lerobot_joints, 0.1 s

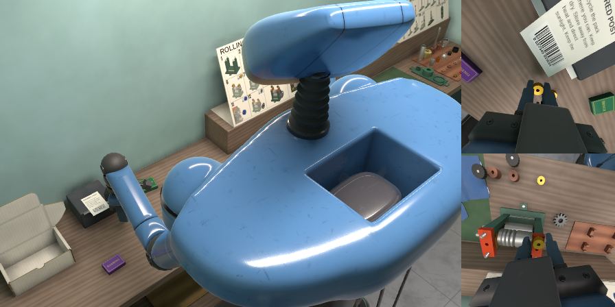R joints 45 49 62 0 -111 117, 511 -645 152, 0 0 -100, -31 95 0, 31. L joints -6 28 81 0 -109 53, 591 161 48, 0 0 -100, 73 -69 0, 19. Torso joints 696. Base. Camera -399 547 1224, 57 -48 -67, -64 -77 1
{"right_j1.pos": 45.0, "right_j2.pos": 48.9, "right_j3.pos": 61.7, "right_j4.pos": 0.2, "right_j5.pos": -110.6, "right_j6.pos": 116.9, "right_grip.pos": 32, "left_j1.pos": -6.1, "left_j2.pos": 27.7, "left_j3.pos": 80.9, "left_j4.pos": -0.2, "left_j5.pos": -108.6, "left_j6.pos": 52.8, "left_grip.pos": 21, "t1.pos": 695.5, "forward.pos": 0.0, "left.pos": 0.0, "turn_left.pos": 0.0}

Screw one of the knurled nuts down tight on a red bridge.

{"right_j1.pos": 44.9, "right_j2.pos": 48.9, "right_j3.pos": 61.7, "right_j4.pos": 0.1, "right_j5.pos": -110.7, "right_j6.pos": 91.4, "right_grip.pos": 32, "left_j1.pos": -6.1, "left_j2.pos": 27.7, "left_j3.pos": 80.8, "left_j4.pos": -0.2, "left_j5.pos": -108.6, "left_j6.pos": 52.8, "left_grip.pos": 0, "t1.pos": 695.6, "forward.pos": 0.0, "left.pos": 0.0, "turn_left.pos": 0.0}
